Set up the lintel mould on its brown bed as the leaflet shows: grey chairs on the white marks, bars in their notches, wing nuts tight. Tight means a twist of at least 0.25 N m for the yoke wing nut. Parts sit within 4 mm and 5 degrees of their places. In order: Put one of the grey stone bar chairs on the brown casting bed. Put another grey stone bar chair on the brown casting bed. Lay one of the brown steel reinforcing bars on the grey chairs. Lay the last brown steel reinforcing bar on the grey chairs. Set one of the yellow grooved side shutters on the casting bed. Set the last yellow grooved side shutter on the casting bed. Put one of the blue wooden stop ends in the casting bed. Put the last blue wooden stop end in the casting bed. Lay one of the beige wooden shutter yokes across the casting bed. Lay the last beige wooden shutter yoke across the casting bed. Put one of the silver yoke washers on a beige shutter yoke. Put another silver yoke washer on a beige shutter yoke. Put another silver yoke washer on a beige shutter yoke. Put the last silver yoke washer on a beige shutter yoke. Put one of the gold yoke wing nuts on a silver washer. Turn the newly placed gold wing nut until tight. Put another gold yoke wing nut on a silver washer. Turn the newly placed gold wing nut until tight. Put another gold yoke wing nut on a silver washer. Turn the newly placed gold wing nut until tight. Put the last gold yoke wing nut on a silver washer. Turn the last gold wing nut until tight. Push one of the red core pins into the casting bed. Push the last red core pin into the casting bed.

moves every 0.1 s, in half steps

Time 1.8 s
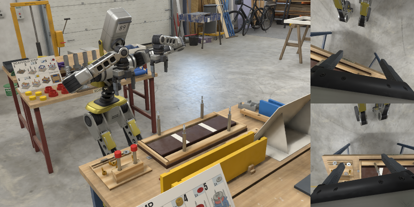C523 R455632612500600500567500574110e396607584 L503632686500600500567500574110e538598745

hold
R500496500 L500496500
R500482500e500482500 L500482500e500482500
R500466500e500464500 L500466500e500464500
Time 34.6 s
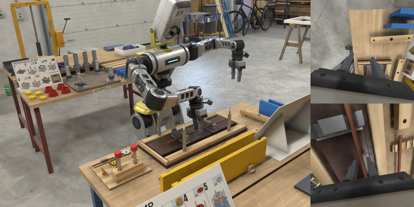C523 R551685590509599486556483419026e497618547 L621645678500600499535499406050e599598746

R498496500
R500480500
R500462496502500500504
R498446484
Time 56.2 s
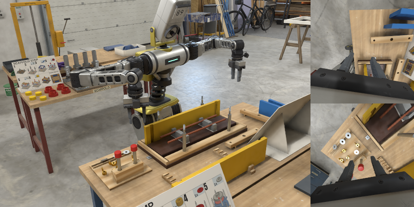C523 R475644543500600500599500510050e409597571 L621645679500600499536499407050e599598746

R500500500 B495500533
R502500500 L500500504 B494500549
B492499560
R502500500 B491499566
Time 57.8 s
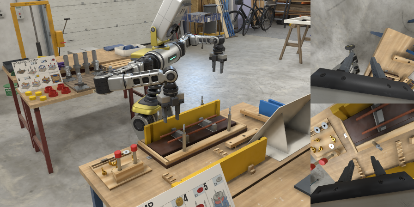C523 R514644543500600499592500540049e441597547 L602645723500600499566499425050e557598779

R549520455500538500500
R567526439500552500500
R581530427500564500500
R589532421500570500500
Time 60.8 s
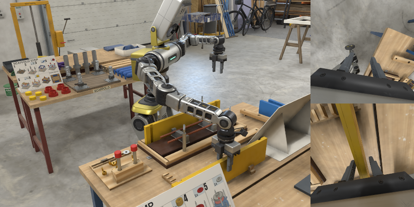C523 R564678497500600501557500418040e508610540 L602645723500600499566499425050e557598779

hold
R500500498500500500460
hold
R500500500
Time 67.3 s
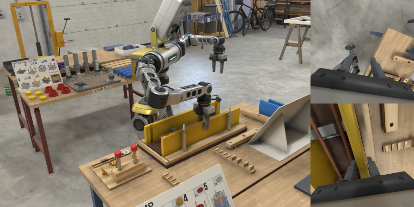C523 R556675582500600500557500418032e499612538 L602645723500600499566499425050e557598779

R500430498500502500500
R496412496500506500500
R484422486500522500500
R470444476500542500500
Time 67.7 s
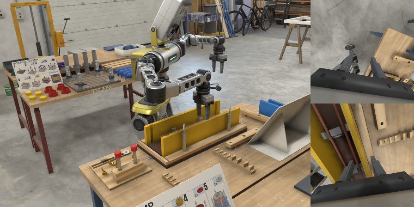C523 R555659581501600500551500414050e497606536 L602645723500600499566499425050e557598779

R458466465500564500500
R449480457502578500500
R441486451502588502500
R439486449500592502500
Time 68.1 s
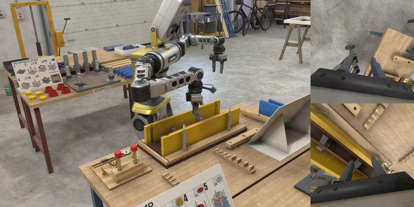C523 R542653570501600501490501401050e481603535 L602645723500600499566499425050e557598779

R439486449500594502500
R437484449502594500500
R437484449500594500500
R439484449500592502500
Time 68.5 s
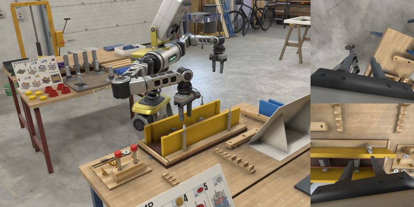C523 R529650559501600500428501431050e461599538 L602645723500600499566499425050e557598779

R439484449502592502500
R439484449502594500500
R441486451500590500500
R447488455500580502500e444492531
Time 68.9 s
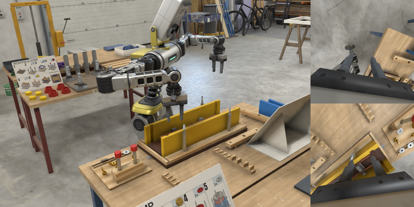C523 R516646549502600501400502492050e445596545 L602645723500600499566499425050e557598779

R460490467500560502500e460498525
R474492478500540500500e476502516
R486496488500520500500
R496500496
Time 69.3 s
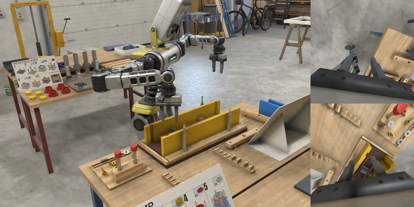C523 R511645545502600501402501517050e438596549 L602645723500600499566499425050e557598779

R500502500500500502500
hold
B500500499
B499500494
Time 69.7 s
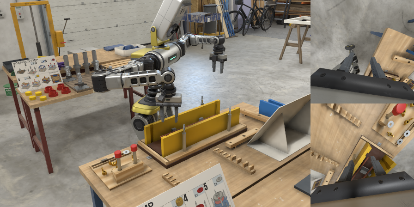C523 R511645545501600501402501518050e439596549 L602645723500600499566499425050e557598779

B498500485
B497500474
R498500500 L500500498 B496500463
B494500453
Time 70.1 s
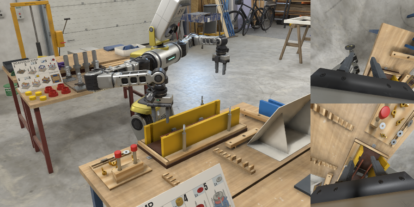C523 R501645544501600500403501524050e429596554 L605645716500600499560499420050e564598775

R498500500 B493500445
R498500500500502500500 B492501438
B491501431
L502500498 B491501426
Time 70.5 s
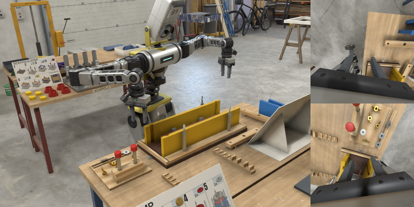C523 R472645549501600500411501545050e407595571 L610645694500600499542499409050e580598763

R498500500 B490500422
B490500421
B490501421
B490501422
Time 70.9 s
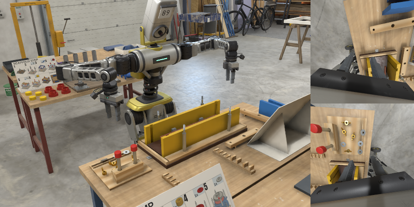C523 R442645560501600500424501565050e384595597 L610645668500600499520499402050e598598742

B491501424
B491501428
B492501435
L500500502 B493500442
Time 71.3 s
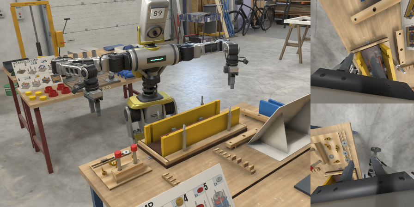C523 R418645576501600500439501579050e369595625 L606645647500600499499499400050e609598721

R502498500 B494500450
B495500459
B496500469
L502500502 B497500480
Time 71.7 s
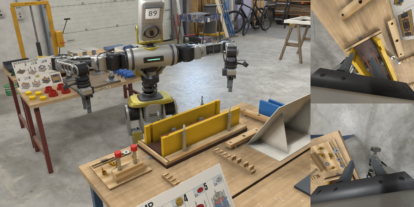C523 R408645586501600500448501585050e363595642 L601645636500600499488499401050e613598707

B499500491
R502500498500498500500
hold
L500500500
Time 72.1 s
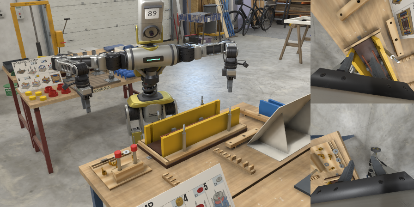C523 R407645587501600500448501586050e362596644 L601645635500600499487499401050e613598706

hold
hold
hold
L516506504500506500500
L536514508500514500490
